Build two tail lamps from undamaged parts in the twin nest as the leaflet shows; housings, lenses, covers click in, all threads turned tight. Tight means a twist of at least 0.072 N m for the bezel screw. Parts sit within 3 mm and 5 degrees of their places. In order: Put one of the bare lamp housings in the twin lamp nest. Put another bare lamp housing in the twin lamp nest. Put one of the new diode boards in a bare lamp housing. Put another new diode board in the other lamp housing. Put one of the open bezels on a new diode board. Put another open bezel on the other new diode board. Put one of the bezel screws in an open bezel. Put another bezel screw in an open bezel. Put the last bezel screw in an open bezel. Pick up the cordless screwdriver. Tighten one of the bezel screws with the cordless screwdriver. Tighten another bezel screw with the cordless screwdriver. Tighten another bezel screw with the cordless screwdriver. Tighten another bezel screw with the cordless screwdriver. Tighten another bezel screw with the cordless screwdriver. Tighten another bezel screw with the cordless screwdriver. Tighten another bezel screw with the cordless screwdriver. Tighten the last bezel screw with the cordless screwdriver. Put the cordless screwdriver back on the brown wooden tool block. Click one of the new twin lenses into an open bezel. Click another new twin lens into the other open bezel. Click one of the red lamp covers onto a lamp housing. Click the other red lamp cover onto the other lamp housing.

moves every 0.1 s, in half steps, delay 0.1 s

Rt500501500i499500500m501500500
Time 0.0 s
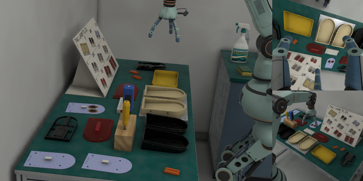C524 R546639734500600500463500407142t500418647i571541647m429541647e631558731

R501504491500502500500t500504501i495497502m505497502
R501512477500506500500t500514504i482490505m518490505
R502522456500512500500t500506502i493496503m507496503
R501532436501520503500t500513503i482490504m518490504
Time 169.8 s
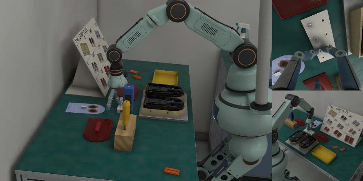C524 R492712684514599499555491417077t500495645i519511648m403556627e550594685

R503472499
R518452495
R537438488
R565442478499500502500
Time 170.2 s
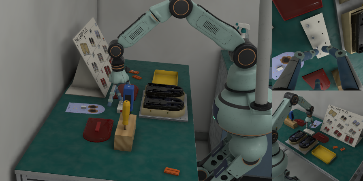C524 R496703683514599499555491417077t500495645i518511648m403556627e555586685

R588460471
R601472473502500501500
R604480477502500501500
R605484478
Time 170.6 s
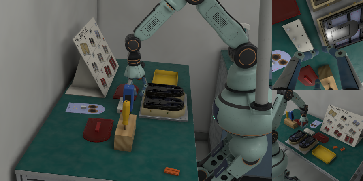C524 R516696677512599499556493417077t500495645i518511648m403556627e569570682

R607484479498500499500
R600488479
R596494481500500500500
R587502483
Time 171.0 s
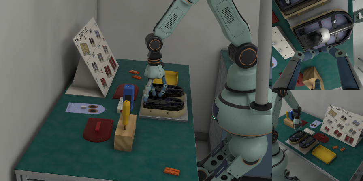C524 R539693673511599499556493417077t500495645i518511648m403556627e582560681

R576508485
R557522489
R538532494
R519530496
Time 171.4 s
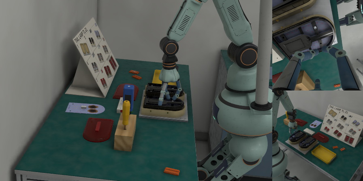C524 R552697670511599499556493417077t500495645i518511648m403556627e585558680

R506522499
R500514500
hold
R500502500
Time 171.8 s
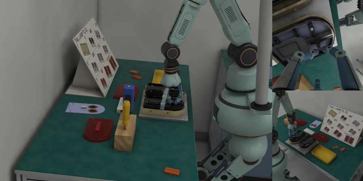C524 R553701670511599499556493417077t500495645i518511648m403556627e583560680

hold
hold
hold
Ri501500500
hold
hold
Ri501501500
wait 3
Ri501500500
hold
hold
R500486500t500501500i501501499
R493472503
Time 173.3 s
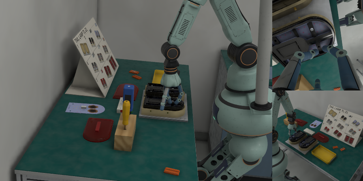C524 R553701670511599499556493417078t500495645i521511648m403556627e583559680

R467466507i501501499
R436468513
R410482520
R398496524499500497500
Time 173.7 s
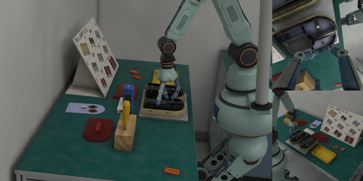C524 R543694672511599499556493417078t500496645i521512647m402556627e583560681

R393508525
R393512525
R393516525500500500500
R394518524
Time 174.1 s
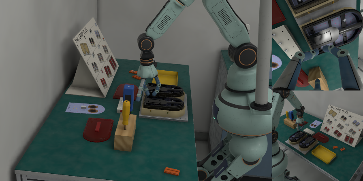C524 R520695678513599498555491417079t500496645i522512647m402556627e568570683

R396524523500500500500
R402530522
R421536518
R442538512502500501500
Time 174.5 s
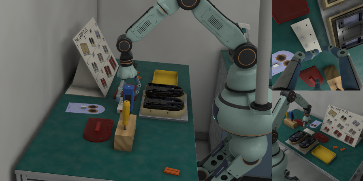C524 R498701683514599498555490417079t500496645i522512647m402556627e555585685

R467534507
R487524501
R497512501
R500506500
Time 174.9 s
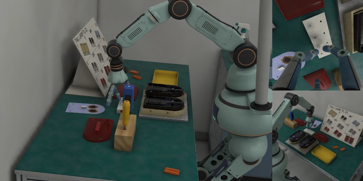C524 R492707684514599499555491417079t500496645i522512647m402556627e551591685

hold
hold
hold
R500510500
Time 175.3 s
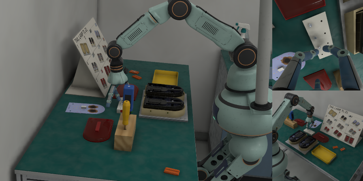C524 R492708684514599499555491417079t500496645i522512647m402556627e551591685

R500520500
R500522500
R500518500
hold
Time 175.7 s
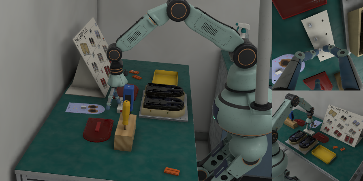C524 R492712684514599499555491417079t500496645i522512647m402556627e550594685

hold
R500500500
hold
Ri499499500
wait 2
Ri499499500
hold
Ri499500500
Ri499500500
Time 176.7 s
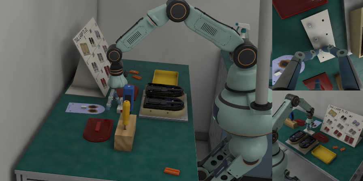C524 R492712684514599499555491417077t500496645i520511647m402556627e550594685

Ri499500500
hold
Ri499499500
hold
Ri499499500
